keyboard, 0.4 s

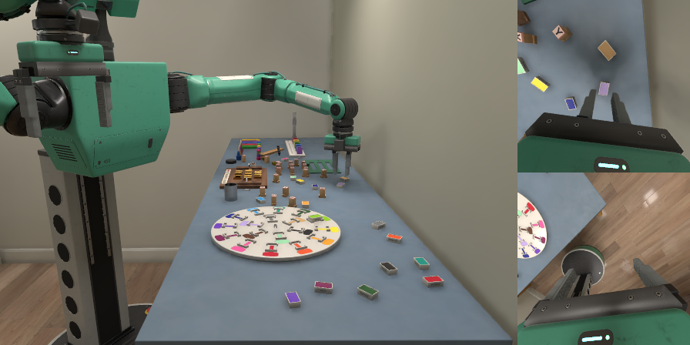R -293 77 607, 0 100 0, -53 0 -85, 110. L 275 331 1269, 0 100 0, 89 0 -45, 30. Base. Camera 387, 0 25 97, 100 1 0

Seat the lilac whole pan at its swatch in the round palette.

L> a1 f4 s1
